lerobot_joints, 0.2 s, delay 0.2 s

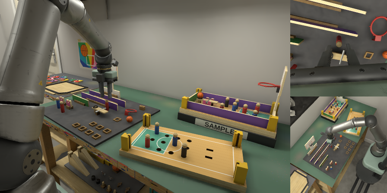R joints -27 24 0 96 0 60 12, 505 236 940, 0 0 -100, 26 -97 0, 32. Torso joints 427. Base. Camera -36 -403 1221, 76 56 -33, 60 -80 1
{"j1.pos": -27.0, "j2.pos": 24.1, "j3.pos": -0.3, "j4.pos": 95.5, "j5.pos": 0.4, "j6.pos": 60.3, "j7.pos": 11.6, "grip.pos": 29, "t1.pos": 426.8, "forward.pos": 0.0, "left.pos": 0.0, "turn_left.pos": 0.0}

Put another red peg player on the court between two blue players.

{"j1.pos": -27.7, "j2.pos": 24.4, "j3.pos": -1.2, "j4.pos": 95.8, "j5.pos": 0.9, "j6.pos": 59.8, "j7.pos": 15.6, "grip.pos": 29, "t1.pos": 426.8, "forward.pos": 0.0, "left.pos": 0.0, "turn_left.pos": 0.0}
